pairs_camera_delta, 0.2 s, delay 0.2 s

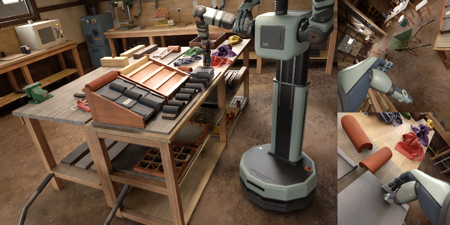R 281 -352 2018, -11 95 28, 45 -20 87, 18, tips 13 22 105, 18 53 105, 3 52 105, -10 53 102. L 312 -351 1060, 14 88 45, 78 -37 51, 81, tips 13 10 103, 18 -89 104, 3 -89 105, -11 -90 102. Base. Camera 1516, -14 -89 -44

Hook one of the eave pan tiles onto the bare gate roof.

R: position x=+1 y=+2 z=+1 rotation rx=+0.1 ry=+0.2 rz=-0.2 grip=-18 thumb thumb_x=+0 thumb_y=+11 thumb_z=-1 index index_x=+0 index_y=-8 index_z=+0 middle middle_x=+0 middle_y=-8 middle_z=+0 ring ring_x=+0 ring_y=-9 ring_z=+0 | L: position x=+0 y=-1 z=+1 rotation rx=+0.0 ry=+0.0 rz=+0.1 | base forward=+0 left=+0 turn_left=+0.0
